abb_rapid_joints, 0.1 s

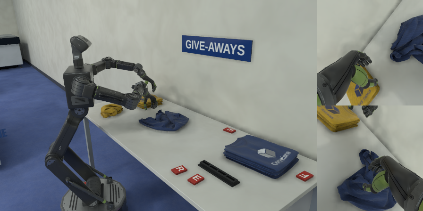R joints 68 5 -80 83 45 -69 43, 501 119 118, -5 -3 -100, 82 57 -6, 51, tips 15 14 124, 21 80 125, 4 80 125, -12 81 121, -28 82 109. L joints 97 63 -102 98 70 -59 45, 542 340 192, -9 -1 -100, -99 -7 9, 56, tips 15 -12 124, 21 -82 125, 4 -82 125, -13 -83 122, -27 -85 109. Torso joints 458. Base. Camera 237 -1802 828, 16 93 -34, 98 -19 -3
T_ROB_R: MoveAbsJ [68.3,5.0,-79.6,82.8,45.2,-69.1,43.3], vmax, fine, tool0;
T_ROB_R: g_MoveTo 51.4;
T_ROB_R: Set_thumb [14.9,13.8,124.2];
T_ROB_R: Set_index [21.1,80.0,125.3];
T_ROB_R: Set_middle [4.3,80.2,125.4];
T_ROB_R: Set_ring [-12.5,80.9,121.4];
T_ROB_R: Set_little [-27.9,82.5,108.9];
T_ROB_L: MoveAbsJ [96.5,63.4,-102.0,97.8,70.1,-59.0,45.2], vmax, fine, tool0;
T_ROB_L: g_MoveTo 55.5;
T_ROB_L: Set_thumb [15.0,-11.5,124.0];
T_ROB_L: Set_index [21.2,-81.9,125.1];
T_ROB_L: Set_middle [4.1,-82.3,125.2];
T_ROB_L: Set_ring [-12.6,-82.6,121.7];
T_ROB_L: Set_little [-27.2,-84.6,109.2];
Set_torso [457.9];
Set_base [0.0,0.0,0.0];

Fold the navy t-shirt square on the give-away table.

T_ROB_R: MoveAbsJ [66.7,2.5,-80.8,78.8,44.3,-65.4,40.3], vmax, fine, tool0;
T_ROB_R: g_MoveTo 49.6;
T_ROB_R: Set_thumb [15.0,14.1,124.6];
T_ROB_R: Set_index [21.1,78.9,125.3];
T_ROB_R: Set_middle [4.3,79.2,125.4];
T_ROB_R: Set_ring [-12.5,80.1,121.4];
T_ROB_R: Set_little [-27.9,82.3,108.9];
T_ROB_L: g_MoveTo 55.3;
T_ROB_L: Set_index [21.2,-82.5,125.1];
T_ROB_L: Set_middle [4.1,-82.7,125.2];
T_ROB_L: Set_ring [-12.6,-83.2,121.7];
T_ROB_L: Set_little [-27.1,-85.5,109.2];
Set_base [-0.1,0.1,0.0];
